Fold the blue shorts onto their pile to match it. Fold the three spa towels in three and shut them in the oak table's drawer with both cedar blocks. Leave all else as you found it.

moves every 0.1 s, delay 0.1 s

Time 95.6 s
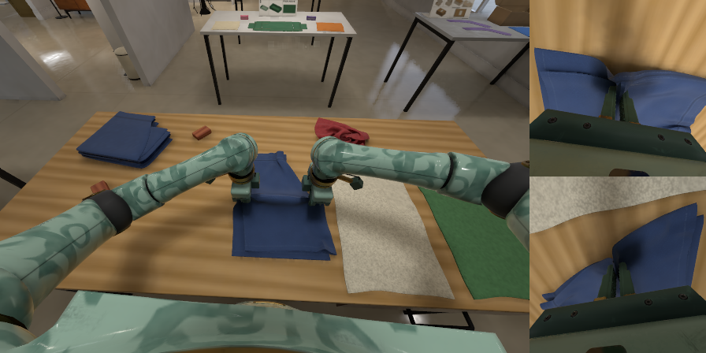C553 R542631323500600507497507400008e606561288 L490630325500600506503494600009e426587291

R500470503511500499500 L500471504511500500500e496491506
R501468504511500499500 L500469505511501500500e497490507
R501469504510501499500 L501468505511501500500e496488508
R501468505511501499500 L501468505511501500500
R500468505511500500500 L500469506510501500500
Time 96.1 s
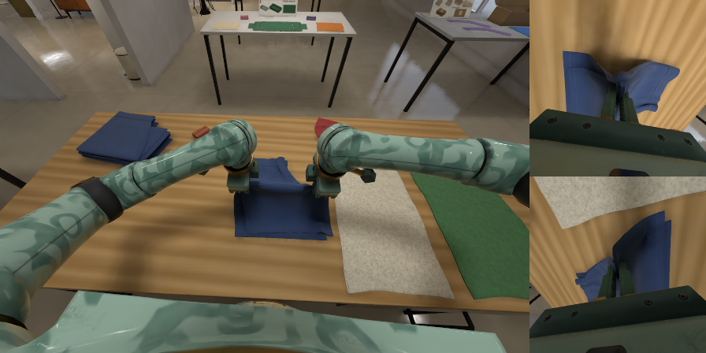C553 R543616325501597524496524403008e610555288 L490616328500597524504476597009e424582294

R501469506511500500500 L500469507511500499500
R501470508511501499500 L501469509511500499500
R501470510510501499500 L501470511510501500500e501488508
R501470512510501499500 L500470513510501500500e502489507
R501471513510501499500 L501471514511500500500
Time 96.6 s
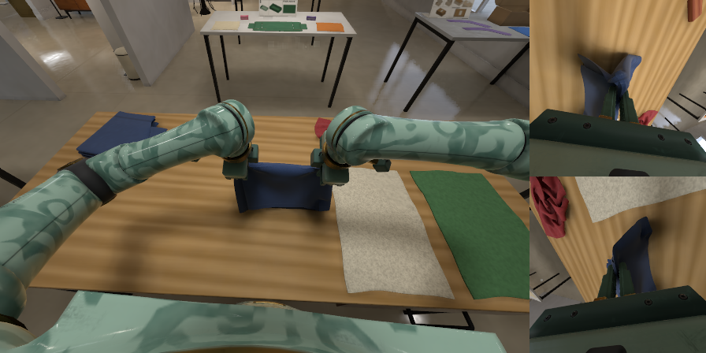C553 R543599329502590543495543410008e612547288 L491599332502590543505457590009e423575298

R501471513511500499500 L501470514511500499500
R501471513511500499500 L501471514511501499500
R501472514511501499500 L501472515511501500500
R501474515510501499500 L501474516511501500500
R502478516510500499500 L501478517510500499500e505500501
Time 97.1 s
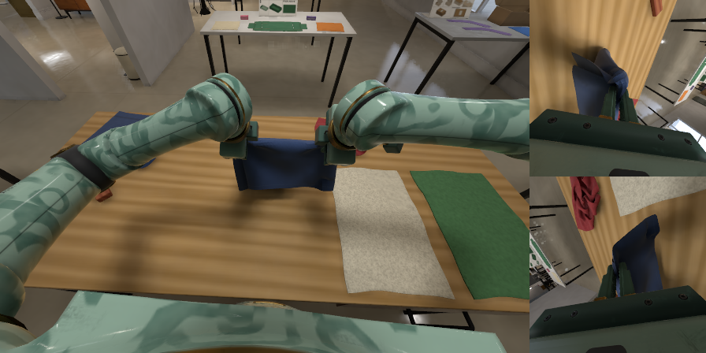C553 R543583337504579561495561421008e612539289 L491582341503579561505439579007e424568302

R502481517510500499500 L501481518509500499500e505503500
R502484518509500499500 L501484519509500500500
R501486519509500499500 L502486519510500500500
R501487519509500499500 L502486520510500499500
R501486519509500499500 L501486520509500499500
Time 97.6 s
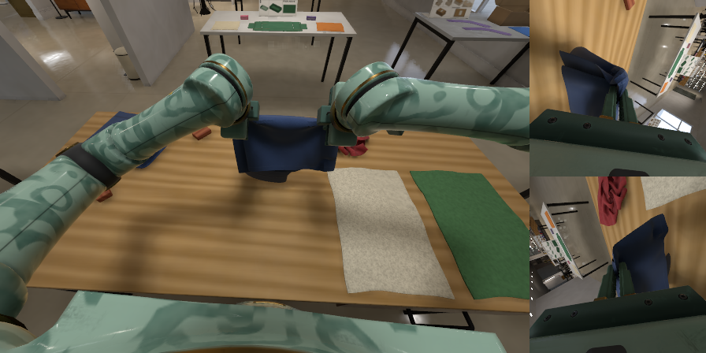C553 R544574347505568574496574433008e611539289 L492574351504568573505427568007e426569302

R501486519509500499500 L501486519509500499500
R501487517509500500500 L501486517509500499500
R501492510506500500500 L501491511506500499500
hold
hold
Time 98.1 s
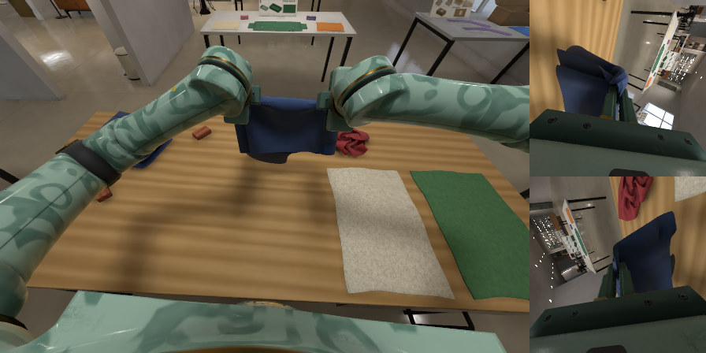C553 R545568356506558582496582443008e611540289 L493568360504558581504419558007e426567303

R500499499 L500499499501500500500
hold
L500499499
hold
hold
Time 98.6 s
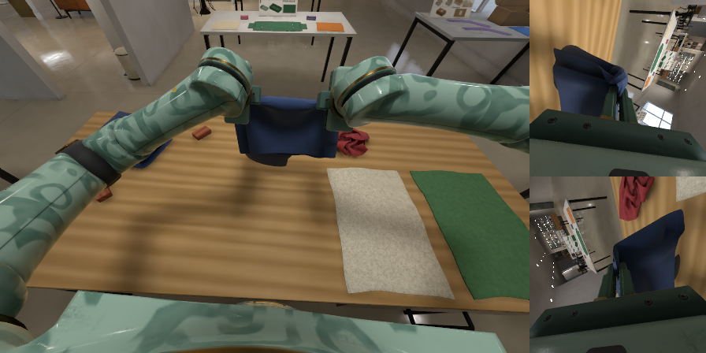C553 R545568356506557582496582443008e611540289 L493568360504558581504418558007e426568303

hold
hold
hold
hold
hold
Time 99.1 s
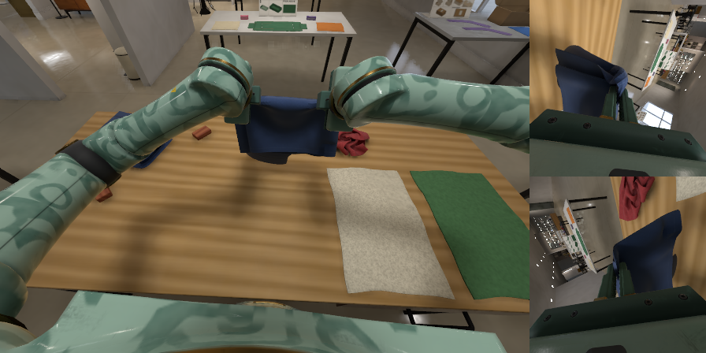C553 R545568356506557582496582443008e611540289 L493568360504558581504418558007e426568303

hold
hold
hold
hold
hold
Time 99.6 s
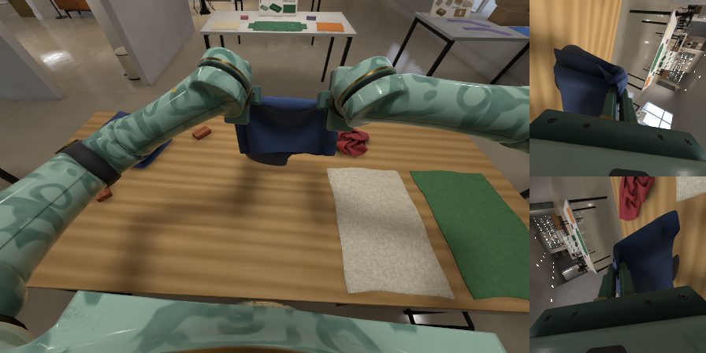C553 R545568356506557582496582443008e611540289 L493568360504558581504418558007e426568303

hold
hold
hold
hold
hold
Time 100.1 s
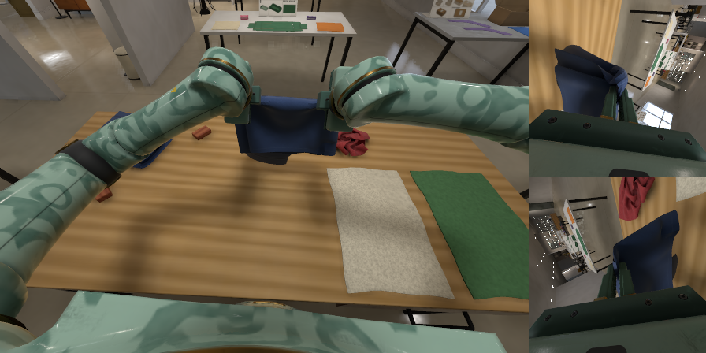C553 R545568356506557582496582443008e611540289 L493568360504558581504418558007e426568303

hold
hold
hold
hold
hold
